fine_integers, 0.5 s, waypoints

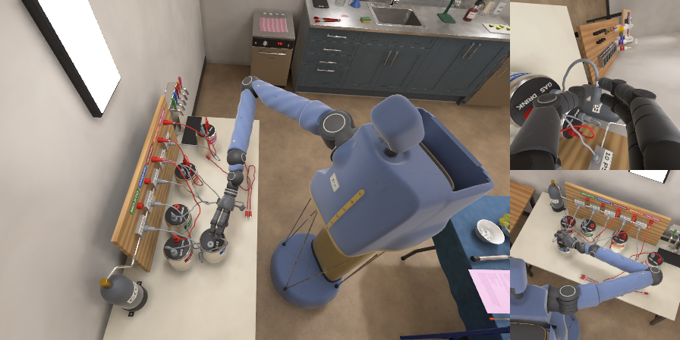R 624 -92 328, 50 74 -44, 35 29 89, 9, tips 0 -15 176, 15 15 178, -15 19 178. Base. Camera 657 349 1460, -21 -53 -82, -95 29 6
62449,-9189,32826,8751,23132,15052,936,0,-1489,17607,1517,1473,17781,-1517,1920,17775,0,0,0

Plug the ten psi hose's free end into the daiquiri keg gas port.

63129,-10363,31663,15622,16129,19843,0,0,904,16406,1517,-489,16887,-1517,-139,16983,-3,-9,-4
